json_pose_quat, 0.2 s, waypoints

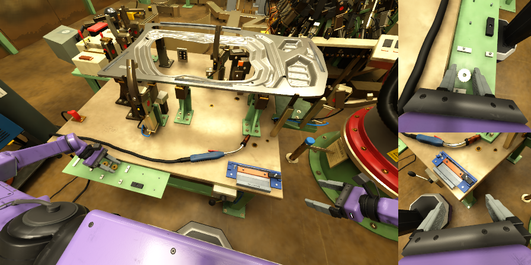R 376 -356 135, 37 53 -76, 82 -57 0, 94. L 332 503 -1, 0 -61 -79, -100 -1 0, 39. Base. Head 14 53. Camera 122 18 706, 58 15 -80, 24 -97 0
{"right": {"position": [0.376, -0.356, 0.135], "rotation": [0.158, -0.833, -0.433, -0.305], "gripper": 0.094}, "left": {"position": [0.332, 0.503, -0.001], "rotation": [0.229, 0.671, -0.667, 0.230], "gripper": 0.039}, "base": [0.000, 0.000, 0.000], "head": [0.243, 0.924]}

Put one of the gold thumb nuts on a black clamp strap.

{"left": {"gripper": 0.000}}
